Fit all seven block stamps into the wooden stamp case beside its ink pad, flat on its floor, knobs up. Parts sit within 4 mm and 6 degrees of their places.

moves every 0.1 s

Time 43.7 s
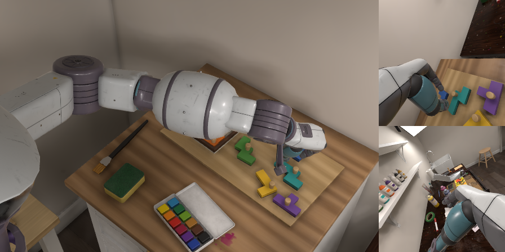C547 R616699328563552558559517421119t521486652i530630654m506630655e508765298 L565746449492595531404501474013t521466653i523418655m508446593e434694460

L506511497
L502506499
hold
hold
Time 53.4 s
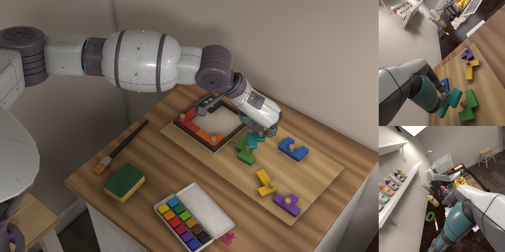C547 R616698328562552558559517421119t521486652i530630654m506630655e508765298 L543741469517594530411502546002t521458653i524428654m509444578e401682473

L478501515499520500500e481494503
L478501514499521500500e484499501
L478503514499521500500e487504500
L479503514499520500500
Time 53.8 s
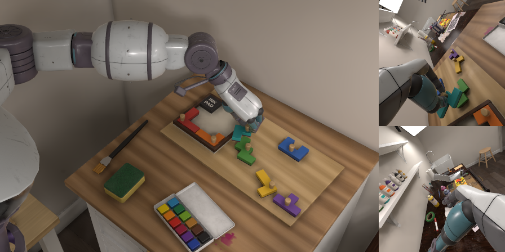C547 R616698328562552558559517421119t521486652i530630654m506630655e508765298 L535742474526594524428503569002t521458653i524428654m509444578e394682473

L479503515499520500500
L479503515499520500500
L479503514500520500500
L481504512500519500500
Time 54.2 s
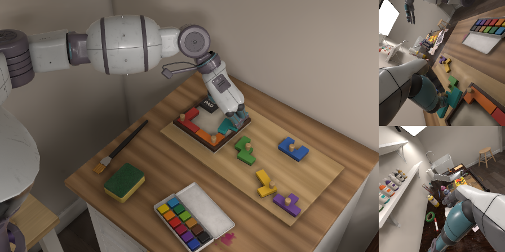C547 R616698328562552558559517421119t521486652i530630654m506630655e508765298 L526743480532593516449503586002t521458653i524428654m509444578e391684473

L483504511499517501500
L487504509499513501500
L490505507500510501500e504499500
L494508504500507501500e504499500
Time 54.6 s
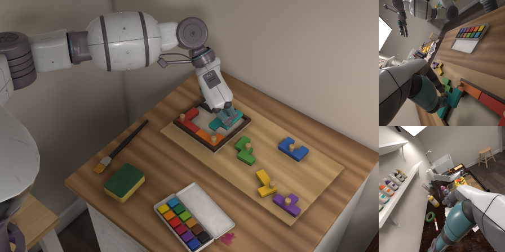C547 R616698328563552558559517421119t521486652i530630654m506630655e508765298 L521745483534593510464503593002t521458653i524428654m509444578e391686472

L496510503500504501500
L498513501
L499511501
L500508500t502492498i501508498
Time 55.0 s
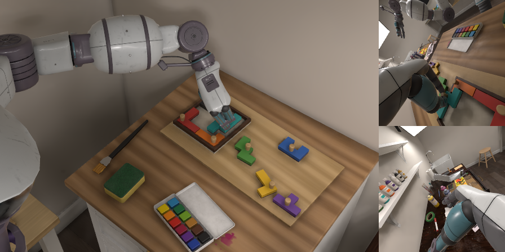C547 R616698328563552558559517421119t521486652i530630654m506630655e508765298 L521749483534594509466503594002t521458653i524428654m509444578e393687472

L500506500
hold
hold
hold
L501500501499501500500
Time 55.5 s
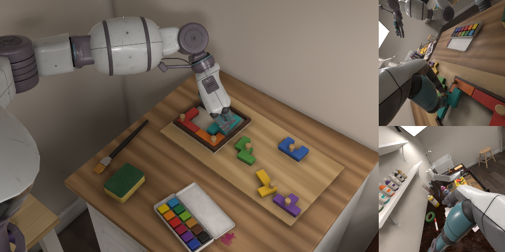C547 R616698328563552558559517421119t521486652i530630654m506630655e508765298 L521750484534594509466503594002t522458653i524428655m509444578e393688472

L502501502498502501500
L502503502
L501505501
L500505500
